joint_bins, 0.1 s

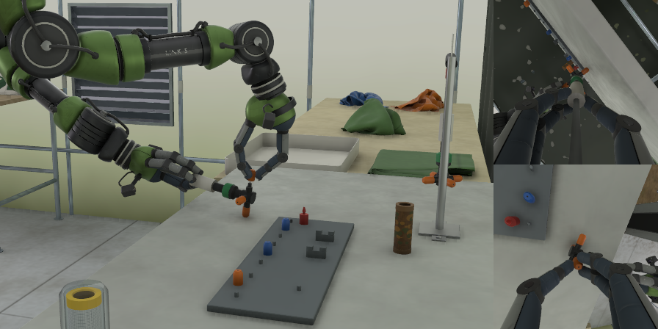R joints -18 14 82 -5 -70 -158, 548 -55 93, -24 9 -97, -97 3 24, 4, tips 0 -10 145, 12 11 147, -12 10 146. L joints -41 -21 87 -65 -36 30, 435 18 61, 83 -54 -13, 29 62 -73, 10, tips 0 17 145, 12 -14 145, -12 -6 145. Torso joints 820. Base. Camera 454 -1258 380, 6 97 -22, 100 -6 1

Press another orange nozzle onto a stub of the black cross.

128 128 128 128 129 128 0 128 128 128 128 128 128 128 128 128 128 128 128 128 128 128 1 128 127 127 128 128 129 128 128 128 128 128 128 128
